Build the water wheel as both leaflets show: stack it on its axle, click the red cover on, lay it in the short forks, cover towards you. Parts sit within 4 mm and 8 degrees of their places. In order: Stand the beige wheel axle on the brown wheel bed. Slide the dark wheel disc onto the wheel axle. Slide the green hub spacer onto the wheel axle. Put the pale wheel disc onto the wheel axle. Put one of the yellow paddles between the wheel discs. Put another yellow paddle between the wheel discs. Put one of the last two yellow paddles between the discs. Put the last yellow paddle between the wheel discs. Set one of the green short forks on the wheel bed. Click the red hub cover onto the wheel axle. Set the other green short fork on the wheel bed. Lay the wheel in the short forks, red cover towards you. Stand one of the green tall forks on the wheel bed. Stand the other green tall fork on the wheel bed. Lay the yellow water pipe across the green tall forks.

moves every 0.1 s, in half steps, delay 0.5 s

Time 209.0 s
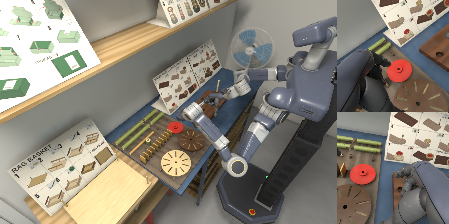C542 R556695465466591477443499582072t515488623i515606624m506544575r490540566l479539559e619675524 L523695443526595518557501418070t515512623i515396624m507457574r490459566l479461559e571692370

hold
hold
hold
hold
hold
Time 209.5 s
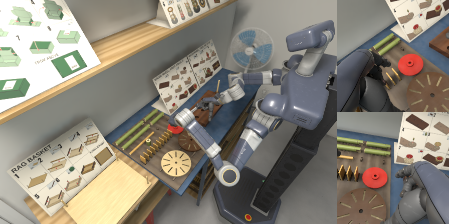C542 R548694458465591477443499582072t515488623i515606624m506544575r490540566l479539559e609675516 L516695436526595518557500418070t515512623i515396624m507457574r490459566l479461559e561692361

hold
R505498502 L505498502
hold
hold
L502498499
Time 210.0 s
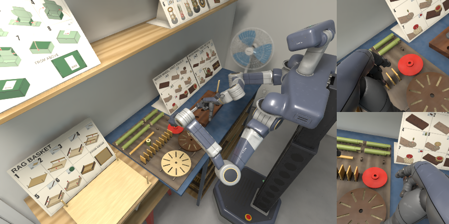C542 R548695458466591477443499582072t515488623i515606624m506544575r490540566l479539559e609675515 L516695435526595518557500418070t515512623i515396624m507457574r490459566l479461559e561692361

hold
hold
hold
hold
hold
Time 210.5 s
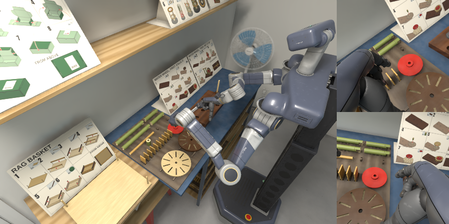C542 R548694458465591477443499582072t515488623i515606624m506544575r490540566l479539559e609675515 L516695436526595518557500418070t515512623i515396624m507457574r490459566l479461559e561692361

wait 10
R503512501 L503510501
R503528501 L503526501
R504552500 L504552500
R504574500e521536508 L504574500
R505590502e526540508 L504588500
R505596502498500501500e528542507 L504594500498500501500
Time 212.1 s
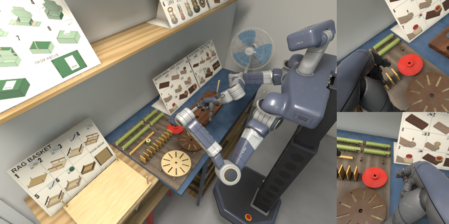C542 R548695458465591477443499582072t515488623i515606624m506544575r490540566l479539559e609675515 L516695436525595518557501418070t515512623i515396624m507457574r490459566l479461559e561692361

R504592500e526540503 L504592500
R504580500e524536500 L504580500
R504558500e517524499 L504556498
R503534501 L502534499
R503514501 L502516499
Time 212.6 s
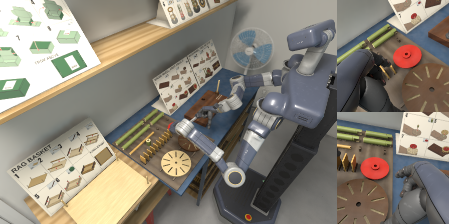C542 R548714458466591476443500582072t515488623i515606624m506544575r490540566l479539559e613683517 L516714436526595518557500418070t515512623i515396624m507457574r490459566l479461559e570701363

hold
hold
hold
hold
hold
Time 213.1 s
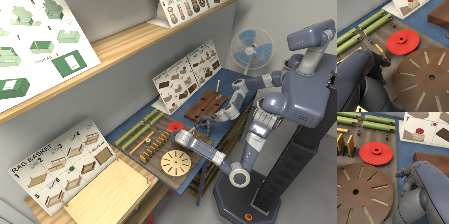C542 R548731458465591476443500582072t515488623i515606624m506544575r490540566l479539559e619691517 L516731436526595518557500418070t515512623i515396624m507457574r490459566l479461559e578709367

hold
hold
hold
R503500501
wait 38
R504508500 L503508501
R504520500 L504520500
R503532501 L504530500
R502536499 L504536503
R502532499e504508498 L504532503e511506504
R502522499e502502499 L505522502e509504500
